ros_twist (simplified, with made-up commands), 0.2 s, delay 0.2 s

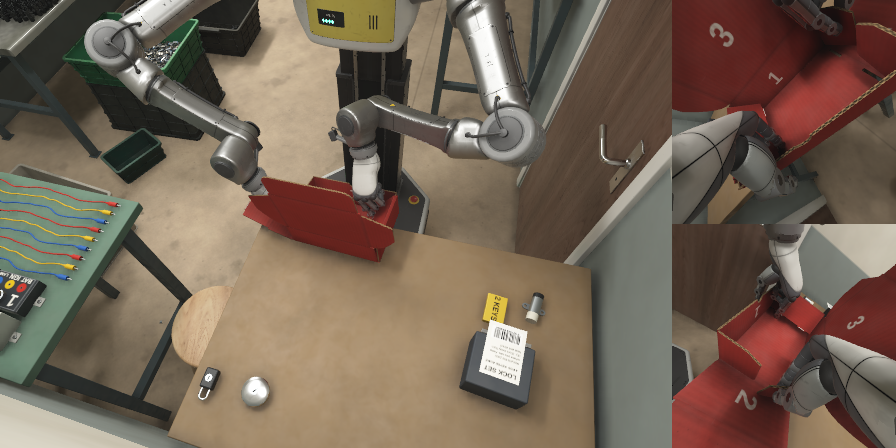R 507 -67 901, -2 1 -100, 14 99 1, 0, tips 17 42 134, 19 55 135, 7 49 68, -11 47 60. L 407 135 905, -24 35 -91, -97 -5 23, 27, tips 15 -29 135, 19 -97 138, 7 -47 81, -11 -44 71. Base. Camera 1036 279 1808, -49 -21 -84, -28 96 -7

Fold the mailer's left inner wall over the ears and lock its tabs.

right_twist: {linear: {x: 0.000, y: 0.000, z: 0.000}, angular: {x: 0.00, y: 0.00, z: 0.00}}
right_gripper: {position: 0.000}
right_thumb: {thumb_x: 0.000, thumb_y: 0.000, thumb_z: 0.000}
right_index: {index_x: 0.000, index_y: 0.000, index_z: 0.000}
right_middle: {middle_x: 0.000, middle_y: 0.000, middle_z: 0.000}
right_ring: {ring_x: 0.000, ring_y: 0.000, ring_z: 0.000}
left_twist: {linear: {x: 0.001, y: 0.003, z: -0.024}, angular: {x: 0.00, y: 0.00, z: 0.00}}
left_gripper: {position: 0.026}
left_thumb: {thumb_x: 0.000, thumb_y: 0.000, thumb_z: 0.000}
left_index: {index_x: 0.001, index_y: 0.009, index_z: 0.000}
left_middle: {middle_x: 0.000, middle_y: 0.000, middle_z: 0.000}
left_ring: {ring_x: 0.000, ring_y: 0.000, ring_z: 0.000}
cmd_vel: {linear: {x: 0.000, y: 0.000}, angular: {z: 0.00}}
